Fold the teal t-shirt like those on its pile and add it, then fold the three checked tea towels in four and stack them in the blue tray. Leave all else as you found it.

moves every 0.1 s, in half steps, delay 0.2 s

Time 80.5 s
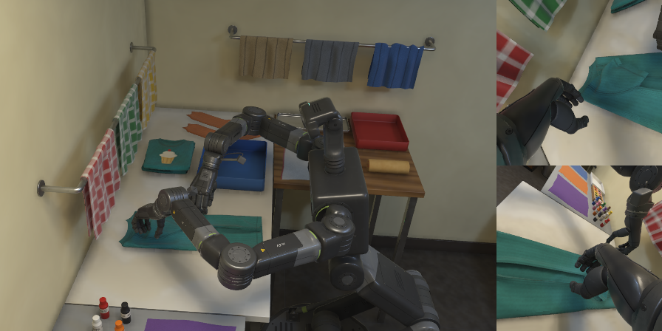C533 R474782614498600500462499408030t515524624i521569626m504569625r488570622l472572609e516746706 L433784581493600498576504435030t515476624i521431625m504431625r488430621l472428609e503745504

R407498527499534504500 L467510514
R406500523499534504500e482494476 L469510514502496500500
R409504518499530504500e477494469 L469512513502496500500
R407510517500528502500 L469514513500496500500
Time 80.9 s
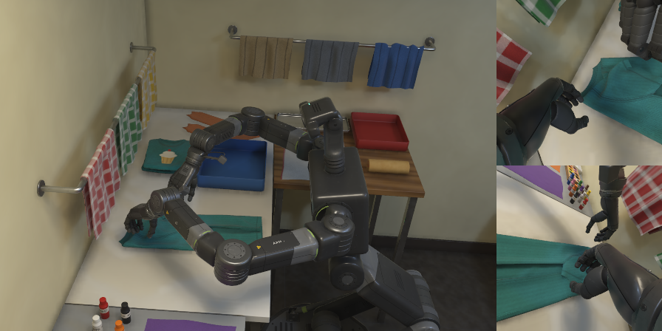C533 R455782620496600500441498419030t515524624i521569626m504569625r488570622l472572609e515746705 L426786584493600500578505438030t515476624i521431625m504431625r488430621l472428609e500746510

R410520516500526502500 L469516513500496500500
R410528514500526502500 L471518515500496500500
R415532510500526502500 L471518513500496500500
R419532509500524502500 L473516513e489504539
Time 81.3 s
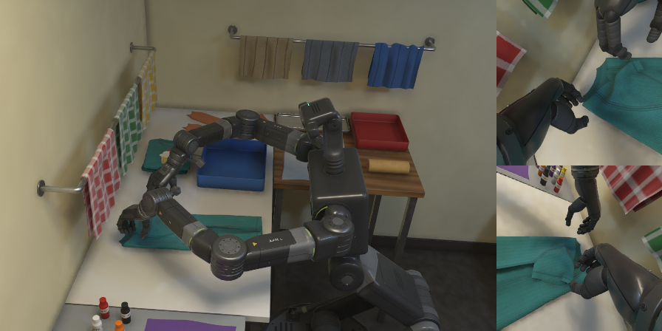C533 R436785624496600500427497432030t515524624i521569626m504569625r488570622l472572609e510746698 L420790587494600500580505440030t515476624i521431625m504431625r488430621l472428609e498748516

R427534509500522502500 L475516512500498500500
R436532506500520502500 L480516510500498500500
R449528503500516502500 L484514507500496500500
R459522500500512502500 L487508506
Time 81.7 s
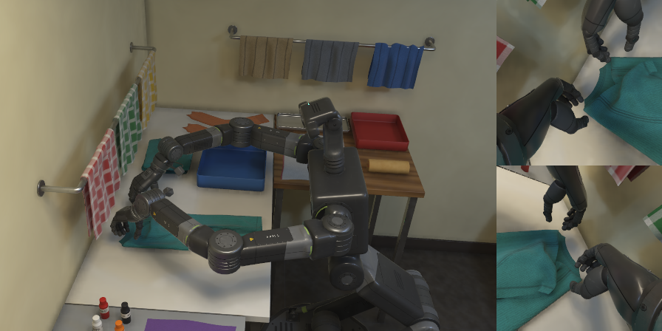C533 R420792626496600501417497445030t515524624i521569626m504569625r488570622l472572609e505749688 L414794590494600500581505441030t515476624i521431625m504431625r488430621l472428609e495749523

R476510499500508502500 L493502505
L500500502
hold
hold
